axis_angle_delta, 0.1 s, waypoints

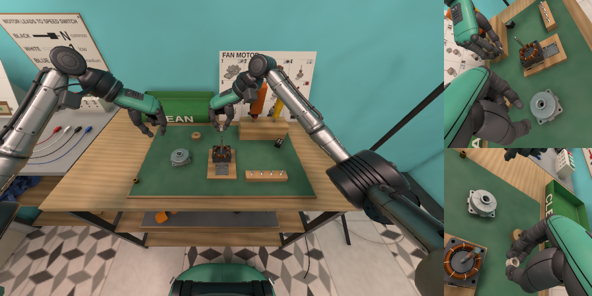R 555 5 125, 1 0 -100, 21 98 0, 8, tips 15 33 124, 24 55 126, 7 57 125, -10 42 59, -21 40 53. L 487 202 154, 1 0 -100, -25 97 0, 7, tips 15 -31 125, 16 -62 125, 7 -44 74, -10 -41 66, -22 -39 60. Base. Head 0 39. Camera 149 0 454, 68 0 -74, 0 -100 0

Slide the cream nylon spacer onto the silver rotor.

right position: -5.0 -0.4 3.6; rotation: 0.07 0.51 -0.86 0.5; gripper: 0.0; thumb: 0.1 0.7 -0.1; index: -0.1 -0.5 -0.2; middle: 0.0 -0.2 -0.1; ring: 0.0 -0.1 0.1; little: 0.1 0.0 0.1
left position: 0.0 0.0 0.1; gripper: 0.8; thumb: 0.0 0.0 0.0; index: 0.0 0.0 0.0; middle: 0.0 0.0 -0.1; ring: 0.0 0.0 0.0; little: 0.0 0.0 0.0
base: 0.1 0.0 0.0
head: -0.2 0.0
